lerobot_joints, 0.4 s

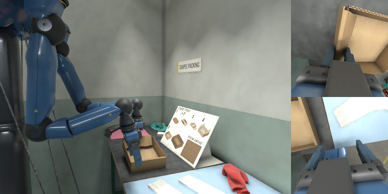R joints 9 -14 122 0 -96 -4, 385 -261 132, 21 -2 -98, -9 -100 1, 94. L joints -22 16 82 0 -98 18, 500 45 91, 0 0 -100, -7 -100 0, 32. Torso joints 782. Base. Camera 155 -943 462, 38 92 -10, 93 -38 -1
{"right_j1.pos": 8.8, "right_j2.pos": -13.9, "right_j3.pos": 122.4, "right_j4.pos": 0.5, "right_j5.pos": -96.4, "right_j6.pos": -3.9, "right_grip.pos": 100, "left_j1.pos": -22.2, "left_j2.pos": 15.8, "left_j3.pos": 82.2, "left_j4.pos": -0.1, "left_j5.pos": -98.2, "left_j6.pos": 17.9, "left_grip.pos": 34, "t1.pos": 781.8, "forward.pos": 0.0, "left.pos": 0.0, "turn_left.pos": 0.0}

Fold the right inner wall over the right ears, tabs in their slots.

{"right_j1.pos": 8.8, "right_j2.pos": -13.9, "right_j3.pos": 122.4, "right_j4.pos": 0.5, "right_j5.pos": -96.4, "right_j6.pos": -3.9, "right_grip.pos": 100, "left_j1.pos": -22.2, "left_j2.pos": 15.7, "left_j3.pos": 82.0, "left_j4.pos": -0.1, "left_j5.pos": -97.9, "left_j6.pos": 17.9, "left_grip.pos": 34, "t1.pos": 781.8, "forward.pos": -0.1, "left.pos": 0.0, "turn_left.pos": 0.0}
